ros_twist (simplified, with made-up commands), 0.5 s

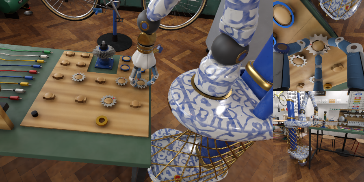R 328 -71 893, 0 0 -100, -12 99 0, 48, tips 0 -31 146, 28 16 147, -28 16 147. Base. Camera 460 484 1401, -15 -69 -71, -99 13 8

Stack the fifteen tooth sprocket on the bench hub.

twist: {linear: {x: -0.002, y: 0.001, z: 0.024}, angular: {x: 0.00, y: 0.00, z: 0.00}}
gripper: {position: 0.033}
thumb: {thumb_x: 0.000, thumb_y: 0.011, thumb_z: -0.005}
index: {index_x: -0.023, index_y: -0.013, index_z: -0.008}
middle: {middle_x: 0.021, middle_y: -0.012, middle_z: -0.008}
cmd_vel: {linear: {x: 0.000, y: 0.000}, angular: {z: 0.000}}
